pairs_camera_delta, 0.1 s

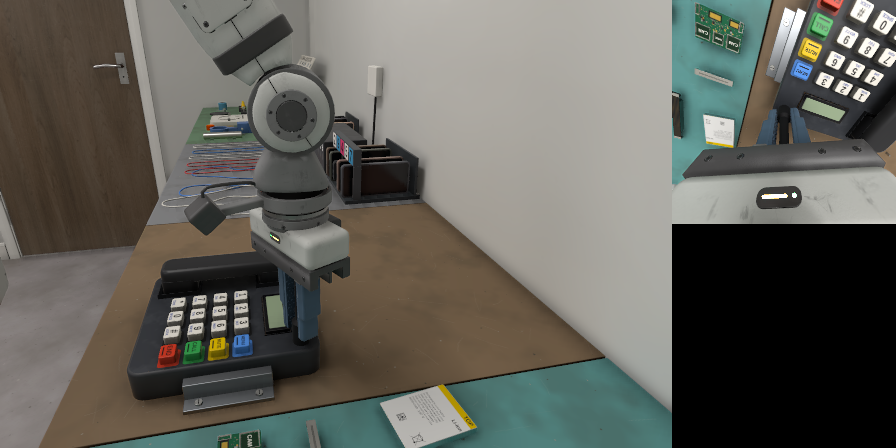R -38 104 456, 0 92 40, -61 -32 72, 18. Base. Camera 339, 0 -92 -40

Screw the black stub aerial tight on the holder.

position x=+0 y=+0 z=+0 rotation rx=+0.1 ry=+16.1 rz=+6.8 grip=-10 | base forward=+0 left=+0 turn_left=+0.0
